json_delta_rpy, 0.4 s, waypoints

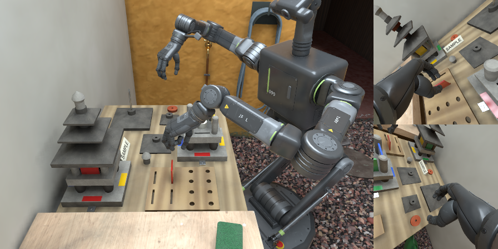R 414 -349 196, 0 0 -100, 97 24 0, 51, tips 15 13 124, 24 79 125, 6 80 125, -10 40 66, -22 39 59. L 561 44 127, 3 -2 -100, -89 44 -4, 19, tips 15 -29 125, 24 -64 125, 6 -64 126, -10 -41 66, -22 -39 59. Base. Camera 857 695 700, -37 -74 -56, -89 45 0

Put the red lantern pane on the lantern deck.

{"right": {"position": {"x": -0.1, "y": 0.1, "z": 0.0}, "thumb": {"thumb_x": 0.4, "thumb_y": -0.3, "thumb_z": 0.0}, "index": {"index_x": 0.0, "index_y": 0.1, "index_z": 0.0}, "middle": {"middle_x": 0.0, "middle_y": 0.2, "middle_z": -0.1}, "ring": {"ring_x": 0.0, "ring_y": 0.1, "ring_z": -0.1}, "little": {"little_x": 0.2, "little_y": -0.2, "little_z": 0.1}}, "left": {"position": {"x": 30.9, "y": 15.2, "z": -64.1}, "rotation": {"roll": -0.2, "pitch": -0.3, "yaw": 0.6}, "thumb": {"thumb_x": 0.0, "thumb_y": 0.1, "thumb_z": 0.0}, "index": {"index_x": 0.0, "index_y": -0.1, "index_z": 0.1}, "middle": {"middle_x": 0.0, "middle_y": 0.3, "middle_z": 0.0}, "ring": {"ring_x": 0.0, "ring_y": 0.0, "ring_z": -0.2}, "little": {"little_x": 0.8, "little_y": 0.8, "little_z": -0.5}}}
